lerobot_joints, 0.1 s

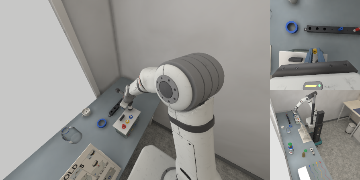R joints -61 26 116 29 24 -63, 278 483 155, -4 33 -94, 99 15 1, 15. Torso joints 523. Base. Head 33 46. Camera -9 193 755, 59 37 -72, 54 -84 0
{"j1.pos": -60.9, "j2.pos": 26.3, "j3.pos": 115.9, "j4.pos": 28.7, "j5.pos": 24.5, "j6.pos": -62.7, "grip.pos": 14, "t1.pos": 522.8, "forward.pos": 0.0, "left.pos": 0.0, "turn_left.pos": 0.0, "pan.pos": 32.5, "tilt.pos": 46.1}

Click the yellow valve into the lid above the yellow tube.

{"j1.pos": -61.6, "j2.pos": 19.3, "j3.pos": 124.1, "j4.pos": 30.0, "j5.pos": 24.2, "j6.pos": -66.0, "grip.pos": 0, "t1.pos": 522.8, "forward.pos": 0.0, "left.pos": 0.0, "turn_left.pos": 0.0, "pan.pos": 32.5, "tilt.pos": 46.1}
